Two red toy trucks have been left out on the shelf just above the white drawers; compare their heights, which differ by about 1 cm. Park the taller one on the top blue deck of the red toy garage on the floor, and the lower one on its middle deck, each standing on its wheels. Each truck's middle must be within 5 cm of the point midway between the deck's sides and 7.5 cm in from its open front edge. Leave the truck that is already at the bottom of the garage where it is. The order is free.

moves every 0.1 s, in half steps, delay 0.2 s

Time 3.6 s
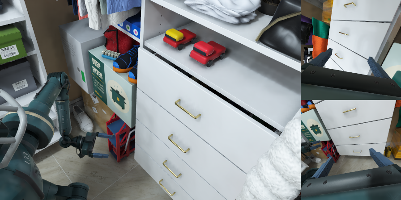C544 R488731316546526585588501452110e398744242 L463746417599510495504504600110e397682466

hold
R500496500 L500496500
R500486500e500486500 L500486500e500486500
R500472500e500472500 L500472500e498472499
R500460500e500460500 L500460500e500460500
R500452500e502456499 L500452500e506450500
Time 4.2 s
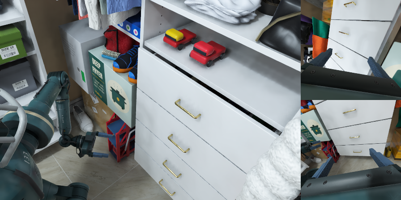C544 R488728316546526585588501452110e398741242 L463742417599510495504504600110e397678466

R500446500e504454499 L502446501e506446500
R500452500e502456499 L500452500e502452501
R500456500e500458500 L498458499e500458500
R500458500e500458500 L500458500e500458500
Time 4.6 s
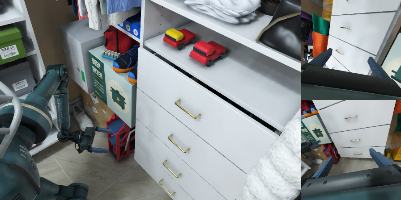C544 R488718316546526585588501452110e399732241 L463732417599510495504504600110e398668466

R500458500e500458500 L500456500e500458500
R500458500e500458500 L500458500e500458500
R500460500e500458500 L500460500e498460499
R500458500e500458500 L500458500e500458500
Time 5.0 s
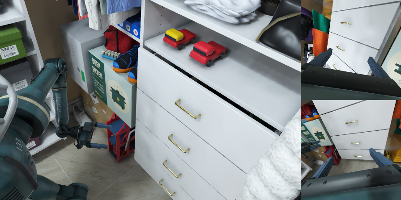C544 R488709316546526585588501452110e399723241 L463723417599510496504504600110e399659466

R500458500e500458500 L500460500e500458500
R500458500e500458500 L500458500e500458500
R500460500e498458501 L500460500e498460499
R500466500e495458503 L500466500e494466500
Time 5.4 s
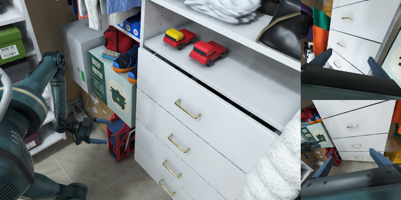C544 R488700316546526585588501452110e399714241 L463715417599510495504504600110e399650466

R500478500e493464502 L500476500e490478499
R500490500
hold
R500500500
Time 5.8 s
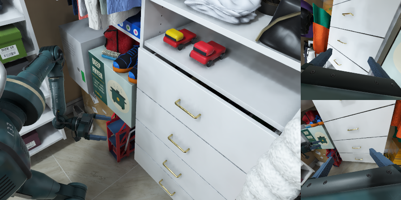C544 R488695316546526585588501452110e398707242 L463709417599510495504504600110e397645466

hold
hold
L512506495494494507478
L528512491486488513500
L543520488477480520500
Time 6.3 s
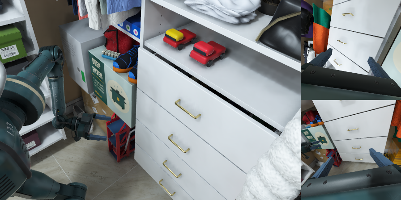C544 R488695316546526585588501452110e398707242 L463710417599510496504504600110e397646466

L554524485469472526500
L562524479462466529500
L566518475459464527500
L564510475455462524500
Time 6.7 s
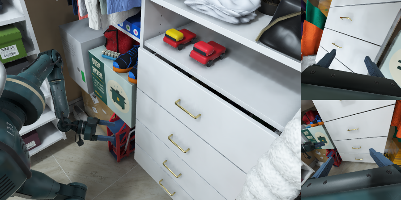C544 R488695316546526585588501452110e398707242 L473714414596526509485522597088e394657463

L562504472453460519500
L559496469452460515500
L559486469452460509500e547588441
L557474469453458505500
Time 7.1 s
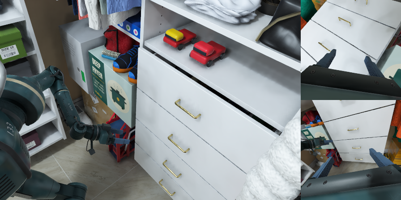C544 R488695316546526585588501452110e398707242 L487715409586545523456546577088e397679454

L556464466452458501500
L552454465454458495500
L552444465453458488500
L550432465454460485500
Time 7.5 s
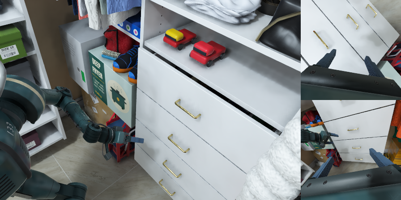C544 R488695316546526585588501452110e398707242 L499709402577556529437566541088e409694439

L548420464456460481500
L546410463457462477500
L542402462456464473500
L539398466459468469500
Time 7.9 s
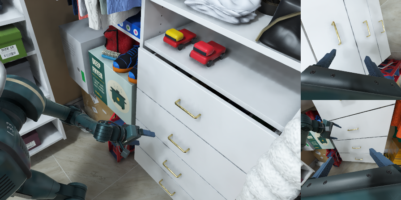C544 R488695316546526585588501452110e398707242 L509694395575558533439580498088e425701420

L534394468460472467500
L533392472460474467500
L534390477460474467500
L534388483458472467500
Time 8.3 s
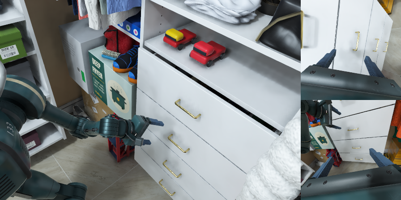C544 R488695316546526585588501452110e398707242 L517673388579551533462584461088e440699404

L532388489457470469500
L532390499455468470500
L531390507455468470500
L529394521455466470500
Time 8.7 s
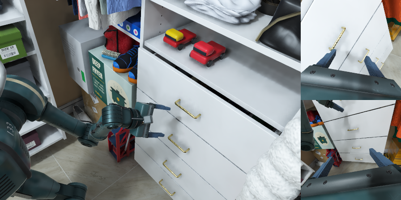C544 R488695316546526585588501452110e398707242 L524649384583543536492573432088e453689390

L528398531456466473500
L527402543457464475500
L525406555457460475500
L522414569459458477500
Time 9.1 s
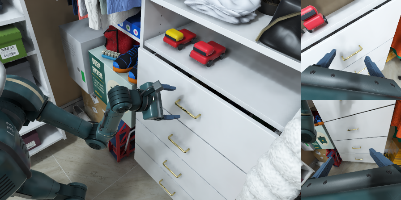C544 R488695316546526585588501452110e398707242 L530628390582539542523545414088e464674381

L519422578462458481500
L516434582468460482500
L513446577473464486500
L508464559480472490500
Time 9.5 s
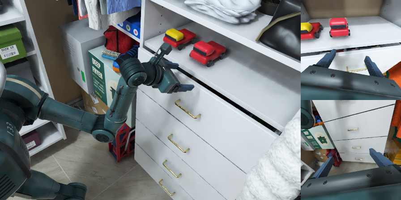C544 R488695316546526585588501452110e398707242 L535609406572542556557511418088e470656381

L505476541487482494500
L503490520495490496500
hold
hold
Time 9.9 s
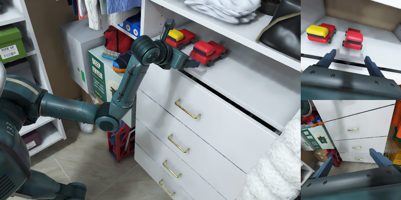C544 R488695316546526585588501452110e398707242 L536603415565545561568500427088e472648383

L500500500
L500500500
L505500504499502502500
L517498507499502504500
L529496515496500505500
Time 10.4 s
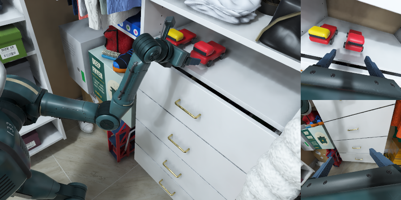C544 R488695316546526585588501452110e398707242 L536603415565545561569500427088e472648383

L540494520494500505500
L542496527494500505500
L540496528
L537498530499500502500
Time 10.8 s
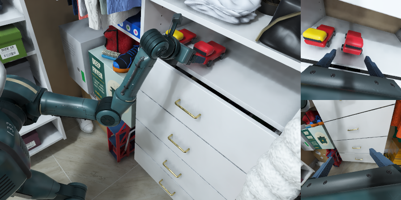C544 R488695316546526585588501452110e398707242 L543602419564549560568500427088e473641385

L535500529
L531500530500500500492
L524500524
L516500515
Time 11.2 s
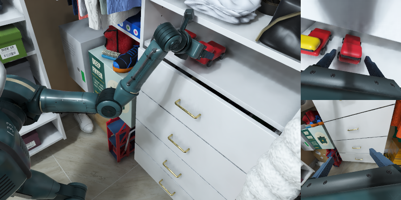C544 R488695316546526585588501452110e398707242 L551602425563550560569501427088e473635389

L507500506500502500500
hold
L500500500
L500500500500500500479
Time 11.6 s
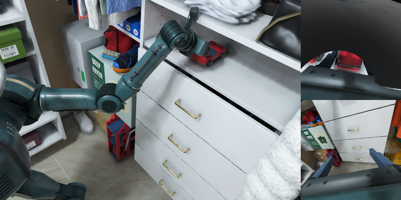C544 R488695316546526585588501452110e398707242 L554602428563550559568500427080e473634390

L500500500
hold
hold
hold
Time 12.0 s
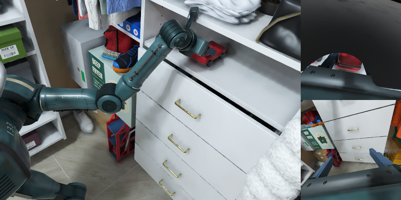C544 R488695316546526585588501452110e398707242 L554602428563550559568500427066e473634390

hold
L500500500500500500492
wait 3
L500496500
L497488497
L490484491
L479486479
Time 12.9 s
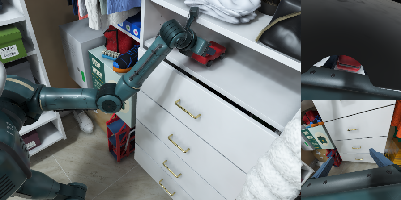C544 R488695316546526585588501452110e398707242 L553601428563550559568500427066e473633390

L476492476
L477496479
L486500485
L493500494
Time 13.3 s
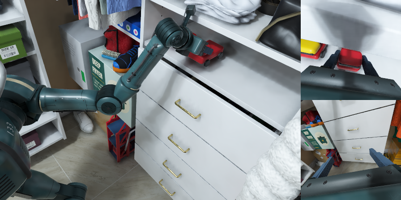C544 R488695316546526585588501452110e398707242 L549600424563550559568500427066e473635388

hold
hold
L487498488503500497490
L471496473506500495500
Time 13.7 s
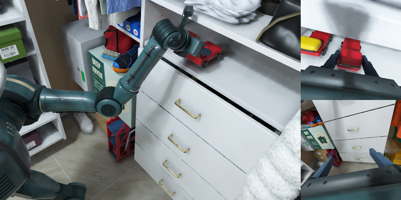C544 R488695316546526585588501452110e398707242 L548600423563550559568500427066e473635387

L451494452509500492500
L440494443509498490500
L429500437512498487500
L424506438513498485500e487566461
